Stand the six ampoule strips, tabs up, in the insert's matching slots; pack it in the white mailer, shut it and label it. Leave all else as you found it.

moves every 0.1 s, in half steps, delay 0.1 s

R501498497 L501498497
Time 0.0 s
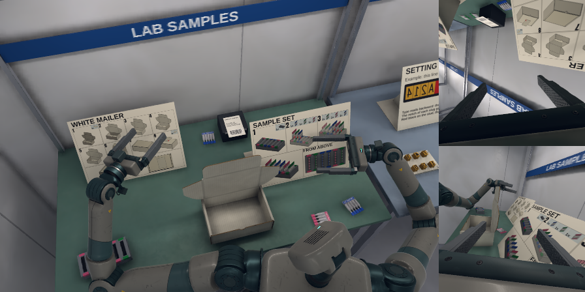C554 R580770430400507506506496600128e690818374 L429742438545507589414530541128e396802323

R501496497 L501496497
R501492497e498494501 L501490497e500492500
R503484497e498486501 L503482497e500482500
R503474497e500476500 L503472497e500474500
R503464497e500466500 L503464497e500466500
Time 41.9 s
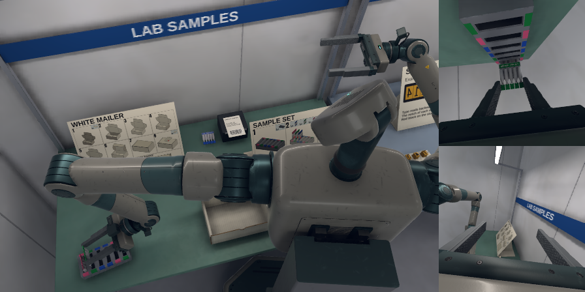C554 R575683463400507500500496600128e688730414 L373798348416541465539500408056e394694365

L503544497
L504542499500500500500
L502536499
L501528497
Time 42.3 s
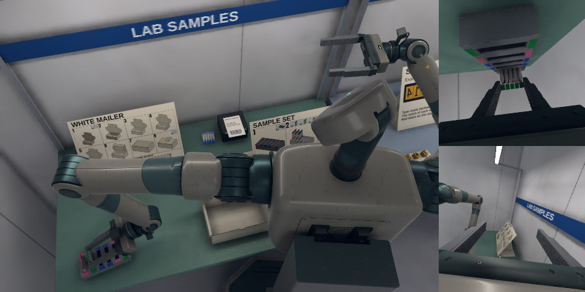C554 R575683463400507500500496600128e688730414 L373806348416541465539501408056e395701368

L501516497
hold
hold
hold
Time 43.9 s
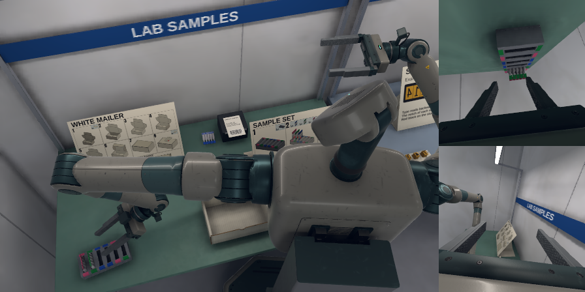C554 R575683463400507500500496600128e688730414 L386799363425550457549500413071e394696369

L575490616515472482500
L577490617519474483500
L579490616523474486500
L581492615525474487500e511514549
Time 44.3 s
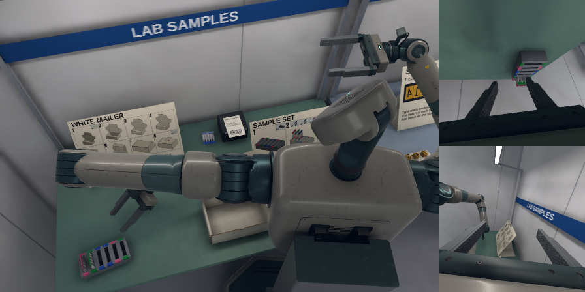C554 R575683463400507500500496600128e688730414 L399798383438562452563502422071e395697374

L581494615528476488500
L582494617531476491500
L586494616535476492500
L588494615538476493500
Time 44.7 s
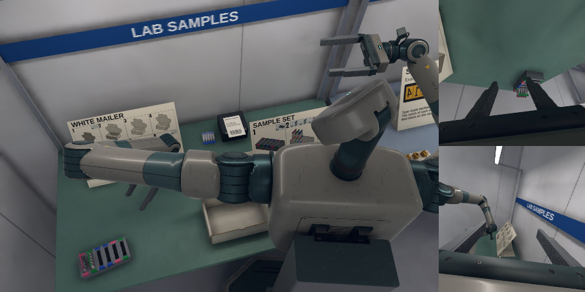C554 R575683463400507500500496600128e688730414 L413797402449573455574510433071e398700382

L588494615542478494500
L589496615545478495500
L593498613549478495500e520518550
L596498610551476495500e520516550
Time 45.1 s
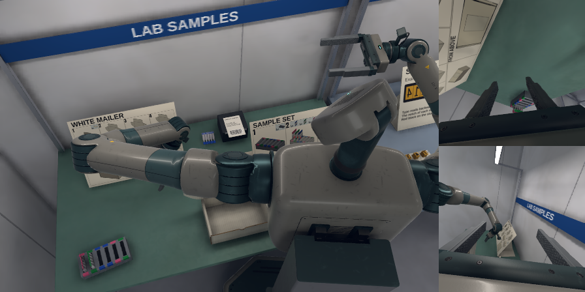C554 R575683463400507500500496600128e688730414 L428797422457585469582523448071e401703390

L602498608557476493500
L609500599561476493500
L617502590567476491500
L622510580570476488500
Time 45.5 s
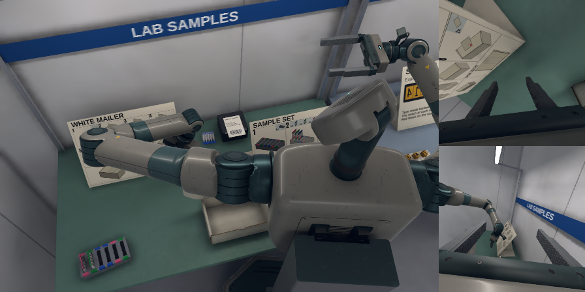C554 R575683463400507500500496600128e688730414 L446797439463593494589534470071e405707397

L618516577572474483500
L610526588573476478500
L596532604574478476500
L582536617573480472500e530562513
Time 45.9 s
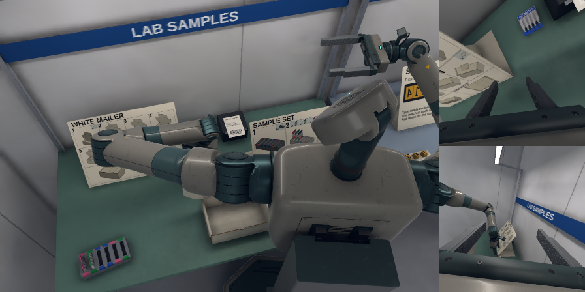C554 R575683463400507500500496600128e688730414 L465801454472592528595530497071e409716401

L574536624574482469500e530564506
L568536631573486466500e529566498
L559532624568488465500e530568494
L540522588550494474500
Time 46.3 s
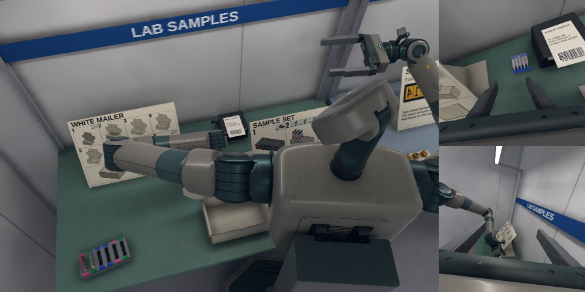C554 R575683463400507500500496600128e688730414 L477807476484578561598509516071e414727402

hold
hold
hold
L497498499
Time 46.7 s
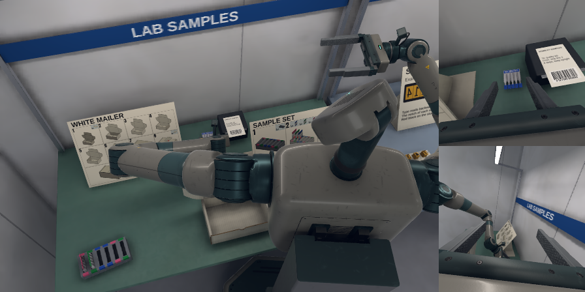C554 R575683463400507500500496600128e688730414 L480809481488571570599500517071e416731401

hold
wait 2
L497498499
hold
hold
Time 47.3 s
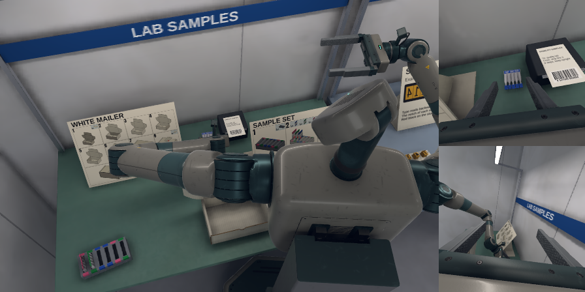C554 R575683463400507500500496600128e688730414 L479809481488571570599500517071e416730401

hold
L500520506
L501542515500502500500
L501554521
L500550519
